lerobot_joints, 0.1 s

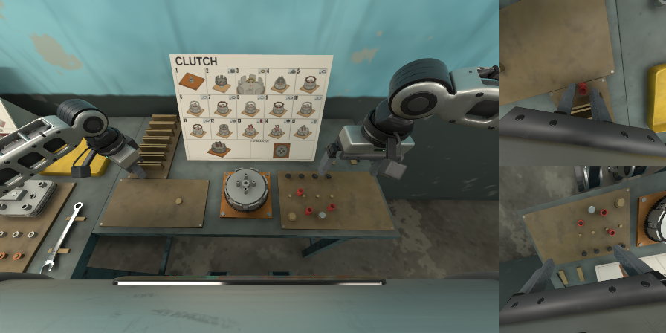R joints 86 64 -96 129 82 -84 66, 332 -230 132, 0 0 -100, 1 100 0, 110. L joints 27 60 -40 106 62 -89 2, 389 332 31, 0 1 -100, 51 86 1, 28. Torso joints 444. Base. Head 0 57. Camera 110 0 494, 54 0 -84, 0 -100 0
{"right_j1.pos": 86.1, "right_j2.pos": 64.3, "right_j3.pos": -96.4, "right_j4.pos": 129.4, "right_j5.pos": 82.4, "right_j6.pos": -83.5, "right_j7.pos": 66.0, "right_grip.pos": 100, "left_j1.pos": 27.4, "left_j2.pos": 59.9, "left_j3.pos": -40.0, "left_j4.pos": 105.9, "left_j5.pos": 61.8, "left_j6.pos": -89.3, "left_j7.pos": 2.2, "left_grip.pos": 26, "t1.pos": 443.6, "forward.pos": 0.0, "left.pos": 0.0, "turn_left.pos": 0.0, "pan.pos": -0.1, "tilt.pos": 57.3}

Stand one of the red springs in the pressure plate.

{"right_j1.pos": 86.1, "right_j2.pos": 64.3, "right_j3.pos": -96.4, "right_j4.pos": 129.4, "right_j5.pos": 82.4, "right_j6.pos": -83.5, "right_j7.pos": 66.0, "right_grip.pos": 100, "left_j1.pos": 27.3, "left_j2.pos": 59.8, "left_j3.pos": -40.2, "left_j4.pos": 105.6, "left_j5.pos": 61.6, "left_j6.pos": -89.0, "left_j7.pos": 2.2, "left_grip.pos": 26, "t1.pos": 443.6, "forward.pos": 0.0, "left.pos": 0.0, "turn_left.pos": 0.0, "pan.pos": 0.0, "tilt.pos": 57.2}
